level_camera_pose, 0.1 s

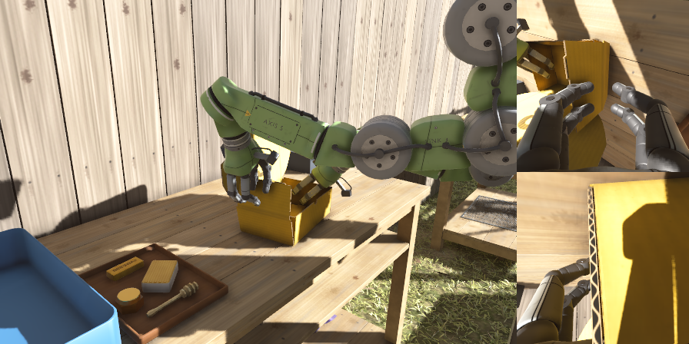R 128 446 1101, -61 73 31, -52 -7 -85, 3, tips 18 -11 144, 18 8 142, -18 9 144, -18 -10 142. L -10 341 859, 22 91 36, -48 42 -77, 26, tips 18 21 146, 18 -21 146, -18 -21 146, -18 21 146. Base. Camera 480, 0 32 95, 100 0 0
R532611525439573531448493415003t500500500i500500500m500500500r500500500 L497585465522591536452542423026t500500500i500500500m500500500r500500500 B500500500

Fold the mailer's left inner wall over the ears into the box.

R532613525440574531448493415000t500521489i500475484m500472483r500522488 L501586471522591536452542423026r500500499
